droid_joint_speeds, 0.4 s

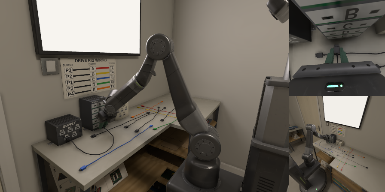R joints -16 36 96 -24 21 38, 635 72 40, 50 -1 -87, -2 -100 0, 19. Torso joints 330. Base. Camera -85 652 459, 56 -79 -25, -81 -59 2

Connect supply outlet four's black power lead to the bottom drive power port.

[0.01, 0.07, -0.12, 0.11, 0.03, -0.17, 1.00, 0.000, 0.000, 0.000, 0.000]
